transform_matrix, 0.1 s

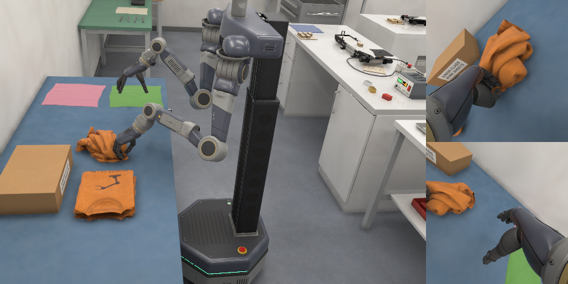R 453 -126 993, 0 0 -100, 100 0 0, 96, tips 15 -12 123, 21 106 124, 4 106 125, -13 107 122, -28 104 102. L 481 127 818, 0 0 -100, -100 0 0, 0, tips 16 -50 117, 20 -63 124, 4 -62 123, -12 -63 122, -28 -65 109. Base. Camera 384 1517 1727, -16 -84 -52, -99 15 7
right matrix: 0.000 1.000 -0.001 0.453 1.000 0.000 -0.001 -0.126 -0.001 -0.001 -1.000 0.993; gripper: 0.096; thumb: 0.015 -0.012 0.123; index: 0.021 0.106 0.124; middle: 0.004 0.106 0.125; ring: -0.013 0.107 0.122; little: -0.028 0.104 0.102
left matrix: 0.000 -1.000 0.004 0.481 -1.000 0.000 -0.003 0.127 0.003 -0.004 -1.000 0.818; gripper: 0.000; thumb: 0.016 -0.050 0.117; index: 0.020 -0.063 0.124; middle: 0.004 -0.062 0.123; ring: -0.012 -0.063 0.122; little: -0.028 -0.065 0.109
base: 0.000 0.000 0.000

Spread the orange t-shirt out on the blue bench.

right matrix: 0.000 1.000 -0.001 0.453 1.000 0.000 -0.001 -0.126 -0.001 -0.001 -1.000 0.992
left matrix: 0.000 -1.000 -0.001 0.480 -1.000 0.000 -0.001 0.128 0.001 0.001 -1.000 0.816; thumb: 0.016 -0.046 0.120; index: 0.020 -0.059 0.124; middle: 0.004 -0.060 0.124; ring: -0.012 -0.061 0.122; little: -0.028 -0.063 0.109
